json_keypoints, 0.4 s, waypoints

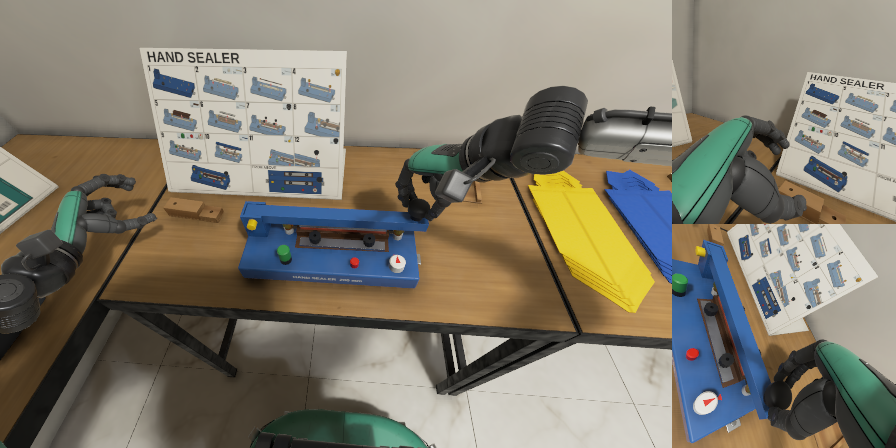R 479 -104 136, 2 -3 -100, 77 64 0, 27, tips 14 24 124, 24 66 125, 6 67 126, -10 43 56, -22 42 51. L 473 399 117, 75 -41 -52, -64 -63 -43, 60, tips 15 -9 124, 23 -84 125, 6 -84 125, -10 -40 66, -21 -39 59. Base. Head 4 43. Camera 151 6 494, 61 6 -79, 8 -100 -1
{"right": {"points": [475.9, -100.0, 255.4, 460.6, -119.3, 135.6, 497.0, -88.8, 135.5], "thumb": [13.6, 24.0, 124.3], "index": [24.2, 66.2, 125.2], "middle": [6.4, 66.7, 125.7], "ring": [-9.9, 43.0, 55.5], "little": [-21.9, 41.9, 50.8]}, "left": {"points": [383.2, 448.1, 179.5, 447.2, 373.8, 99.5, 499.0, 424.7, 134.2], "thumb": [15.1, -8.9, 124.4], "index": [23.4, -84.4, 125.1], "middle": [6.3, -84.4, 125.2], "ring": [-9.7, -40.0, 65.9], "little": [-21.1, -38.9, 59.4]}, "base": [0.0, 0.0, 0.000], "head": [0.077, 0.746]}

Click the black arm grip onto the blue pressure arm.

{"right": {"points": [475.8, -99.9, 255.3, 459.2, -120.2, 135.5, 498.1, -87.6, 135.3], "thumb": [13.7, 22.6, 124.4], "index": [24.5, 68.3, 125.0], "middle": [6.4, 68.6, 125.8], "ring": [-10.0, 42.8, 55.6], "little": [-21.4, 41.5, 51.2]}, "left": {"points": [383.2, 448.1, 179.3, 447.2, 373.8, 99.3, 499.0, 424.7, 133.9], "thumb": [15.2, -8.8, 124.4], "index": [23.3, -84.5, 125.0], "middle": [6.2, -83.9, 125.1], "ring": [-9.8, -40.1, 65.6], "little": [-21.0, -39.5, 58.7]}}
